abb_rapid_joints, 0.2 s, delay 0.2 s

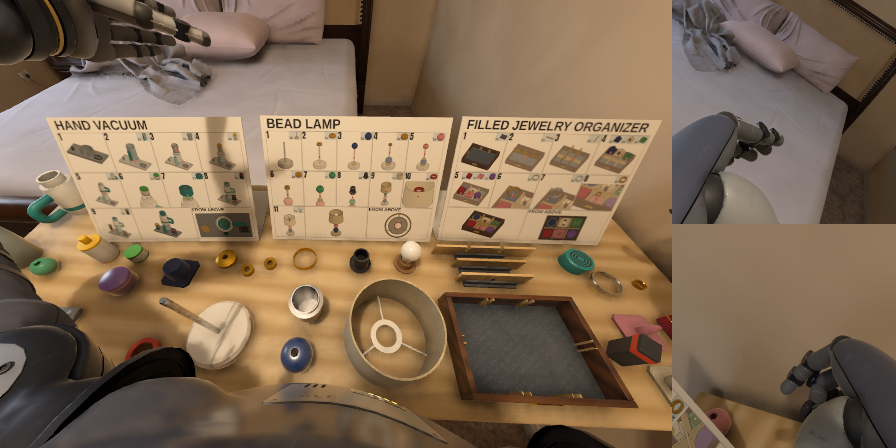R joints -8 66 32 114 29 -80 93, 497 -598 207, 65 -1 -76, 17 -97 16, 34, tips 15 13 125, 15 80 125, 6 43 73, -10 41 65, -21 39 59. L joints 71 69 -19 136 59 -91 124, 475 279 433, 73 -57 -37, -62 -78 -3, 96, tips 15 12 123, 21 -106 124, 4 -106 125, -13 -107 122, -28 -104 102. Torso joints 574. Base. Camera 124 13 508, 60 10 -79, 16 -99 0
T_ROB_R: MoveAbsJ [-7.5,66.0,31.9,113.5,29.4,-79.8,93.2], vmax, fine, tool0;
T_ROB_R: g_MoveTo 33.6;
T_ROB_R: Set_thumb [15.3,13.1,124.7];
T_ROB_R: Set_index [15.4,79.9,125.5];
T_ROB_R: Set_middle [5.7,43.5,73.2];
T_ROB_R: Set_ring [-10.0,40.5,65.2];
T_ROB_R: Set_little [-21.1,39.2,59.0];
T_ROB_L: MoveAbsJ [70.5,69.3,-19.0,135.5,59.0,-90.9,123.5], vmax, fine, tool0;
T_ROB_L: g_MoveTo 96.0;
T_ROB_L: Set_thumb [15.0,12.0,123.1];
T_ROB_L: Set_index [21.1,-105.6,124.2];
T_ROB_L: Set_middle [4.0,-106.2,125.3];
T_ROB_L: Set_ring [-12.6,-106.9,121.5];
T_ROB_L: Set_little [-28.2,-104.4,102.2];
Set_torso [574.3];
Set_base [0.0,0.0,0.0];

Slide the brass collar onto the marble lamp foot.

T_ROB_R: MoveAbsJ [-17.4,58.1,36.6,104.2,33.9,-55.3,82.1], vmax, fine, tool0;
T_ROB_R: g_MoveTo 41.1;
T_ROB_R: Set_thumb [15.3,8.2,124.8];
T_ROB_R: Set_index [15.4,85.7,125.7];
T_ROB_R: Set_middle [6.1,43.5,74.1];
T_ROB_R: Set_ring [-10.0,40.6,65.9];
T_ROB_R: Set_little [-21.2,39.2,59.7];
T_ROB_L: MoveAbsJ [70.5,69.3,-19.0,135.5,59.0,-90.8,123.5], vmax, fine, tool0;
